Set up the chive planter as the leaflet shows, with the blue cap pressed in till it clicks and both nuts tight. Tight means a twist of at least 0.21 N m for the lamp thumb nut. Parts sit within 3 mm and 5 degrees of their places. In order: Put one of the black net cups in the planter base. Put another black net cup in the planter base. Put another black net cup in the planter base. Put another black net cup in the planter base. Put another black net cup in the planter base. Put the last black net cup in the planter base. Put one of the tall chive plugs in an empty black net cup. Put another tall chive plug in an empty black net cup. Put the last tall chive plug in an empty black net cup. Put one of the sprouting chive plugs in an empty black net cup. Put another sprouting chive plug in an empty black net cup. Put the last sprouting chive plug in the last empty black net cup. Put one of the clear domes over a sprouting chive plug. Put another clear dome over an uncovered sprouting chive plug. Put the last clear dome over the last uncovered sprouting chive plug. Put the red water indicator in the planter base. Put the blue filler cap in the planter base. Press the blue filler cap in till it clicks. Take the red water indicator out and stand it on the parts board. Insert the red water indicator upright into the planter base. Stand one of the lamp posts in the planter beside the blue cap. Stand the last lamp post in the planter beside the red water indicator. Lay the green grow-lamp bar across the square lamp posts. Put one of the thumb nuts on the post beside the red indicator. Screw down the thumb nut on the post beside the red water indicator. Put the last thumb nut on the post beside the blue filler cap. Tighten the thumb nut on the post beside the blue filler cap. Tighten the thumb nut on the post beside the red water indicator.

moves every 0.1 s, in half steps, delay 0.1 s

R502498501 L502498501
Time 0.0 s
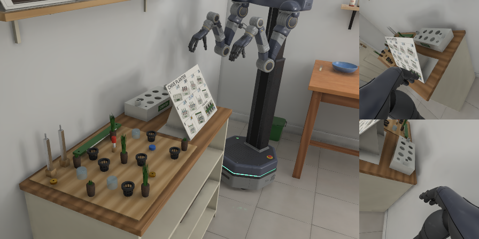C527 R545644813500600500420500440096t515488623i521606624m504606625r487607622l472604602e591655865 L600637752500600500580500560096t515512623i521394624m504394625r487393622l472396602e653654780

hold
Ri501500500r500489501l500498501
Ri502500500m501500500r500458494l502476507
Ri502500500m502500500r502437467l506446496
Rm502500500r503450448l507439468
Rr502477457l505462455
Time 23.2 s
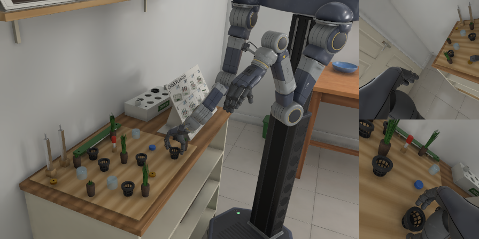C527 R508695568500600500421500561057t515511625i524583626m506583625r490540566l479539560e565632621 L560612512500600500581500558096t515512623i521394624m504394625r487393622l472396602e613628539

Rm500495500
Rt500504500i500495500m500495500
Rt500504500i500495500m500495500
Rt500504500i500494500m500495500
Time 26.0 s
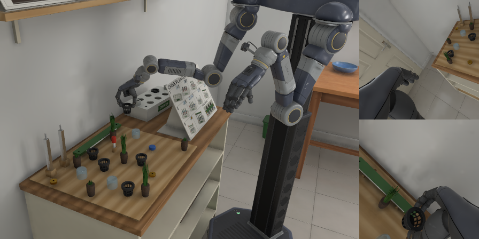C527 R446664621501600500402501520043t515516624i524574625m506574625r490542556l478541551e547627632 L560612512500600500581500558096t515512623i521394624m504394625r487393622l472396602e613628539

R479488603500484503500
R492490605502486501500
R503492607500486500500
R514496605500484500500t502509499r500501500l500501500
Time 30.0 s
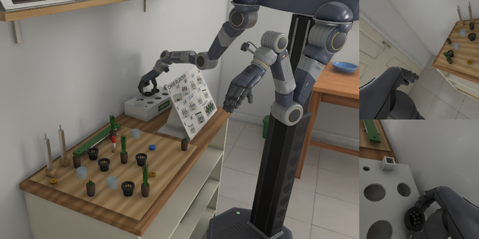C527 R466685707500600500403500475047t516514624i524577625m506576625r490543556l478542551e544619664 L560612512500600500581500558096t515512623i521394624m504394625r487393622l472396602e613628539

R503470495500498500500t500494500i500507500m500508500r500499502l500499501
R505462476500496500500t500497500r500500504l500500503
R506458453500492500500r500499505l500499503
R507460424500490500500r500499503l501498506
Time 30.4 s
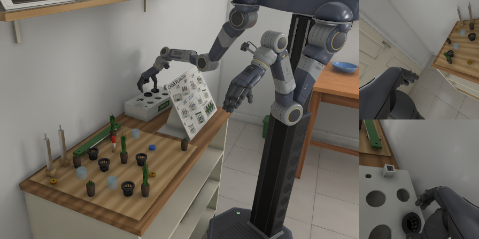C527 R466677702499600500404500472059t515510624i524583625m506583625r490543560l478541553e547622661 L560611512500600500581500558096t515512623i521394624m504394625r487393622l472396602e613628539

R506468401500488500500i499500500r500497504
R507476393498488499500r500499504l500500503
R507480393498488499500r500499504l500500502
R505486393500486500500
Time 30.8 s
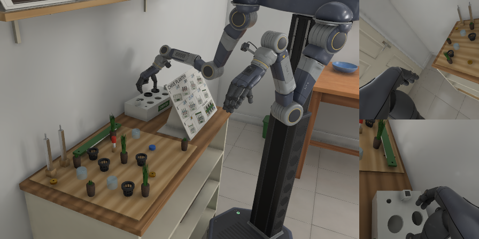C527 R467671679500600501407500463059t515510624i523583625m506584625r490540564l478540558e554628650 L560612512500600500581500558096t515512623i521394624m504394625r487393622l472396602e613628539

R507490393500486500500
R507492393498488499500r500500501
R506494391497488500500l501500501
R507494390499486502500
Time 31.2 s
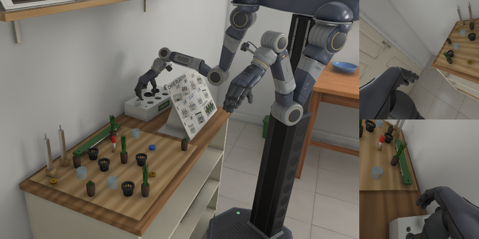C527 R468670655500600500411500454059t515510624i523583625m506584625r490540566l478539559e560632643 L560612512500600500581500558096t515512623i521394624m504394625r487393622l472396602e613628539

R509496391500486500500
R507498393498488499500
R507498393498488499500
R507500393500486500500
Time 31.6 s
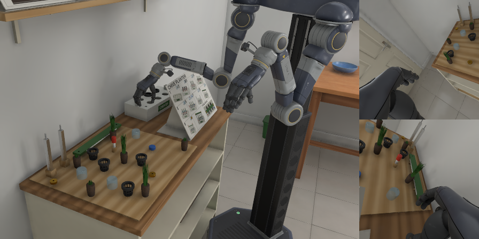C527 R469669631501600500416501445059t515510624i523583625m506584625r490540566l479539560e564633639 L560612512500600500581500558096t515512623i521394624m504394625r487393622l472396602e613628539

R506500391499486502500
R506502391499488502500
R507504393500488500500
R507504393500488500500
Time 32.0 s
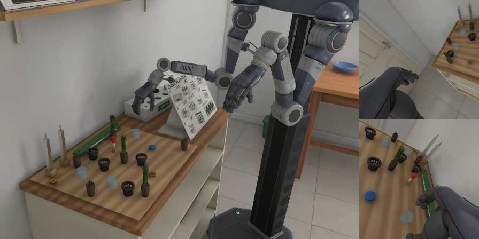C527 R470670607500600501422501437059t515510624i523583625m506584625r490540566l479539560e564633637 L560612512500600500581500558096t515512623i521394624m504394625r487393622l472396602e613628539

R506506394499488502500
R507508393499486502500
R507510393499486502500e465490490
R506514394500488500500
